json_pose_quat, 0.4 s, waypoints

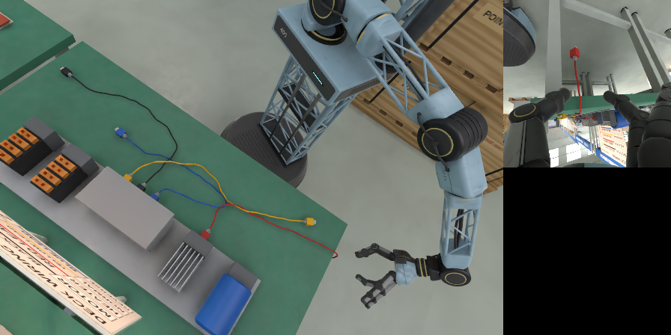R 214 743 841, 60 -42 -68, 69 70 17, 59, tips 0 -42 176, 30 124 157, 0 40 178, -30 125 157. Base. Camera 787 493 1825, -37 -25 -90, -84 50 21
{"arm": {"position": [0.214, 0.743, 0.841], "rotation": [0.391, 0.378, 0.836, -0.077], "gripper": 0.059, "thumb": [0.000, -0.042, 0.176], "index": [0.030, 0.124, 0.157], "middle": [0.000, 0.040, 0.178], "ring": [-0.030, 0.125, 0.157]}, "base": [0.000, 0.000, 0.000]}

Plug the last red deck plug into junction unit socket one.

{"arm": {"position": [0.214, 0.743, 0.740], "gripper": 0.060, "thumb": [0.000, -0.043, 0.176], "index": [0.030, 0.124, 0.158], "ring": [-0.030, 0.124, 0.157]}}
